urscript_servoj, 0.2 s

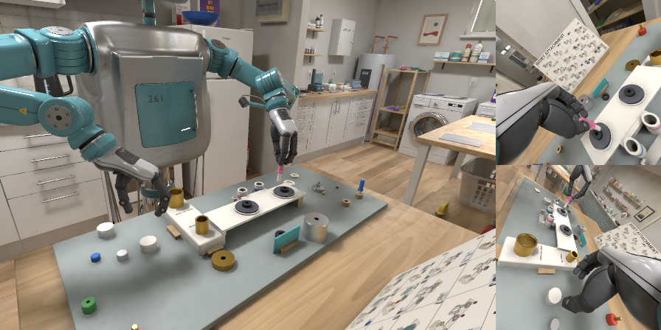R joints 76 73 -89 125 68 -41 12, 409 -233 122, 2 2 -100, 71 70 2, 48, tips 15 15 125, 24 78 126, 6 78 126. L joints 61 41 -61 119 40 -79 49, 488 126 166, 5 -2 -100, -95 31 -5, 5, tips 16 -35 125, 24 -55 125, 6 -55 126. Torso joints 373. Base. Camera 898 -439 436, -63 67 -39, 71 70 5
servoj([1.3180, 1.2785, -1.5567, 2.1796, 1.1787, -0.7202, 0.2174]) # right
rq_move(126) # right
set_thumb([0.015, 0.015, 0.125]) # right
set_index([0.024, 0.078, 0.126]) # right
set_middle([0.006, 0.078, 0.126]) # right
servoj([1.0634, 0.7124, -1.0671, 2.0702, 0.6961, -1.3842, 0.8529]) # left
rq_move(242) # left
set_thumb([0.016, -0.035, 0.125]) # left
set_index([0.024, -0.055, 0.125]) # left
set_middle([0.006, -0.055, 0.126]) # left
set_torso([0.373])
set_base([0.000, 0.000, 0.0000])

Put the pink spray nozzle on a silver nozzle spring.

servoj([1.3193, 1.2798, -1.5558, 2.1812, 1.1799, -0.7210, 0.2172]) # right
set_index([0.024, 0.079, 0.126]) # right
servoj([1.0759, 0.6203, -1.1233, 2.1545, 0.6367, -1.4979, 0.9679]) # left
rq_move(255) # left
set_thumb([0.016, -0.042, 0.123]) # left
set_index([0.023, -0.053, 0.124]) # left
set_middle([0.006, -0.050, 0.124]) # left
